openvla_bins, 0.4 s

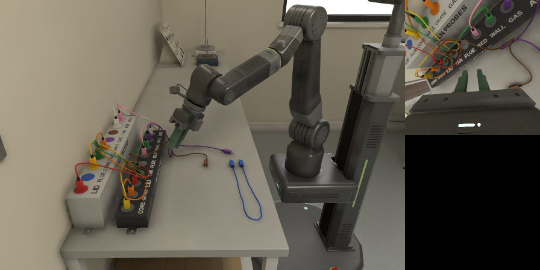R -88 29 923, -45 83 32, 46 -10 88, 22. Base. Camera 567, 0 -89 -46

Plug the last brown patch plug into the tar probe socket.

144 122 146 92 172 117 51 128 128 128
